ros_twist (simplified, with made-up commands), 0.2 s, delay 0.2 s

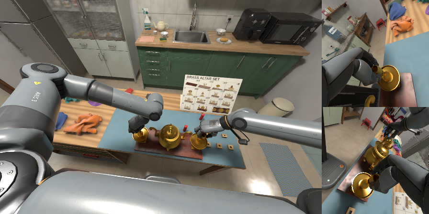R 378 -197 210, 0 -1 -100, 8 100 -1, 23, tips 16 25 123, 25 64 124, 6 66 125, -13 42 57. L 382 166 209, -1 0 -100, 51 -86 -1, 23, tips 17 -28 123, 26 -69 125, 6 -66 124, -14 -42 56. Base. Camera 124 8 771, 60 7 -80, 11 -99 0

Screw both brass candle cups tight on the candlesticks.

right_twist: {linear: {x: 0.000, y: 0.000, z: 0.000}, angular: {x: 0.00, y: 0.00, z: 0.00}}
right_gripper: {position: 0.008}
right_thumb: {thumb_x: 0.000, thumb_y: 0.000, thumb_z: 0.000}
right_index: {index_x: 0.000, index_y: 0.000, index_z: 0.000}
right_middle: {middle_x: 0.000, middle_y: 0.000, middle_z: 0.000}
right_ring: {ring_x: 0.000, ring_y: 0.000, ring_z: 0.000}
left_twist: {linear: {x: 0.000, y: 0.000, z: 0.000}, angular: {x: 0.00, y: 0.01, z: -0.01}}
left_gripper: {position: 0.009}
left_thumb: {thumb_x: 0.000, thumb_y: 0.000, thumb_z: 0.000}
left_index: {index_x: 0.000, index_y: 0.000, index_z: 0.000}
left_middle: {middle_x: 0.000, middle_y: 0.000, middle_z: 0.000}
left_ring: {ring_x: 0.000, ring_y: 0.000, ring_z: 0.000}
cmd_vel: {linear: {x: 0.000, y: 0.000}, angular: {z: 0.00}}
